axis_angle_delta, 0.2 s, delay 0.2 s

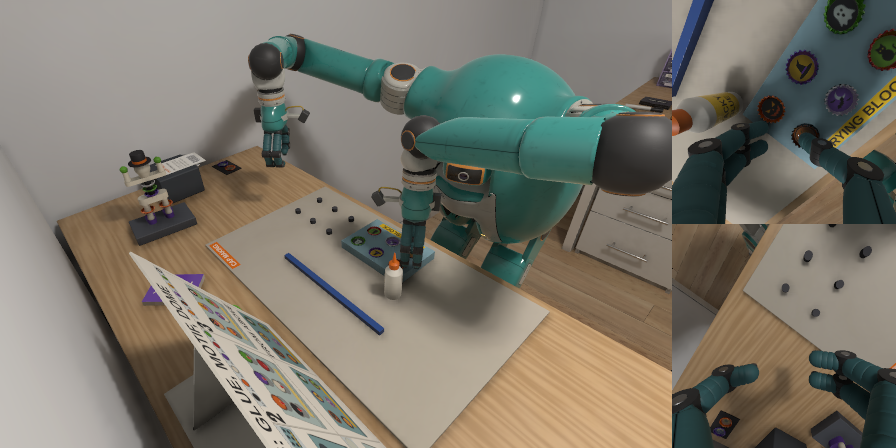R 424 -322 119, -1 0 -100, 76 65 -1, 47, tips 0 -33 129, 12 32 130, -12 32 130. L 398 79 44, 12 9 -99, -81 -56 -15, 32, tips 0 25 144, 12 -25 146, -12 -25 146. Base. Camera 880 443 557, -51 -63 -59, -75 66 -5

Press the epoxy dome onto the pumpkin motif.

right position: 0.0 0.0 0.0; thumb: 0.0 0.0 0.0; index: 0.0 0.0 0.0; middle: 0.0 0.0 0.0
left position: 0.2 0.1 0.6; rotation: 0.40 0.09 0.91 1.1; gripper: 3.6; thumb: 0.0 0.3 0.2; index: 0.0 0.0 0.0; middle: 0.0 0.0 0.0
